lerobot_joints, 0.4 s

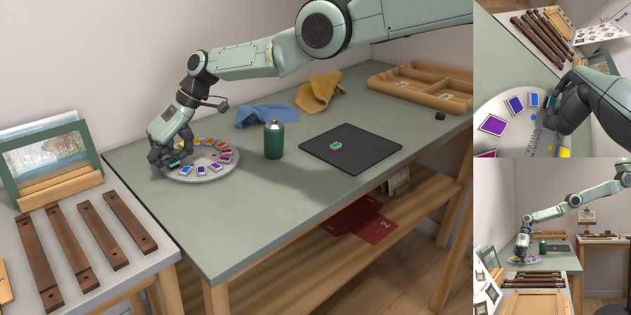R joints -1 64 11 36 -61 -91, 824 122 28, 14 -8 -99, 25 97 -4, 12, tips 22 34 128, 23 78 131, 8 52 81, -13 50 72. Torso joints 621. Base. Camera 162 601 530, 57 -63 -53, -76 -65 -5
{"j1.pos": -1.4, "j2.pos": 63.7, "j3.pos": 10.6, "j4.pos": 35.8, "j5.pos": -60.8, "j6.pos": -91.3, "grip.pos": 10, "thumb_x.pos": 22.1, "thumb_y.pos": 34.2, "thumb_z.pos": 128.5, "index_x.pos": 23.2, "index_y.pos": 78.1, "index_z.pos": 130.6, "middle_x.pos": 8.3, "middle_y.pos": 52.4, "middle_z.pos": 81.3, "ring_x.pos": -13.1, "ring_y.pos": 49.6, "ring_z.pos": 71.8, "t1.pos": 621.1, "forward.pos": 0.0, "left.pos": 0.0, "turn_left.pos": 0.0}

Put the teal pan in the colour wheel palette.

{"j1.pos": -1.4, "j2.pos": 66.5, "j3.pos": 4.3, "j4.pos": 37.0, "j5.pos": -58.0, "j6.pos": -93.6, "grip.pos": 7, "thumb_x.pos": 22.1, "thumb_y.pos": 36.5, "thumb_z.pos": 127.6, "index_x.pos": 23.2, "index_y.pos": 76.4, "index_z.pos": 129.3, "middle_x.pos": 8.3, "middle_y.pos": 52.4, "middle_z.pos": 81.2, "ring_x.pos": -13.1, "ring_y.pos": 49.6, "ring_z.pos": 71.7, "t1.pos": 621.6, "forward.pos": 1.6, "left.pos": 0.0, "turn_left.pos": 0.0}
